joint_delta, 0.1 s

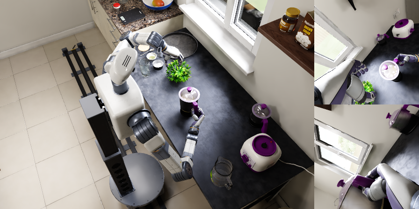R joints 20 31 -64 81 39 37 95, 504 -8 924, 11 96 28, 99 -12 1, 0, tips 15 37 122, 21 53 125, 5 45 120, -12 45 119, -26 48 108. L joints 71 52 -43 134 72 -99 49, 441 170 1199, 0 0 -100, -94 34 0, 62, tips 15 -8 124, 21 -85 125, 4 -86 125, -12 -86 121, -28 -88 110. Torso joints 783. Base. Camera -127 -844 2359, 24 55 -80, 89 -46 -5

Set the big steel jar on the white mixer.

R506490494494500545533500t504533484i498473486m499499500r500500501l500498500 L500501501503500500502501t500501500i500500500m499500500r500500500l500500500
